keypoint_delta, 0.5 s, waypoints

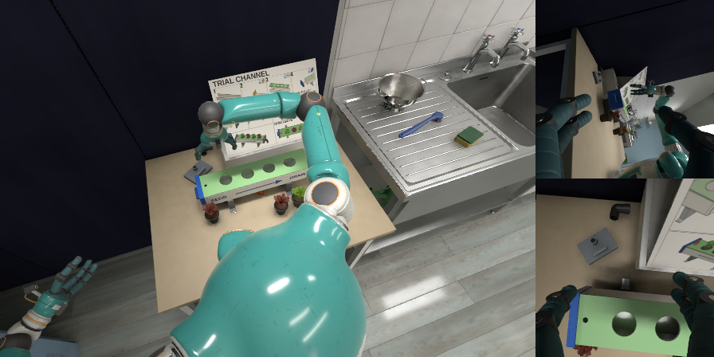R -207 731 657, -14 95 26, 89 0 45, 119, tips 0 -69 145, 12 67 147, -12 67 147. L -566 780 259, 46 -6 89, 22 -96 -18, 83, tips 0 51 146, 12 -49 147, -12 -49 147. Base. Camera 933, -2 81 59, 100 2 0

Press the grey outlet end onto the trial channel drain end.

R500500500504500501495500497t500500500i500500500m500500500 L500500500500496499499505501t500500500i500499500m500499500 B500500533
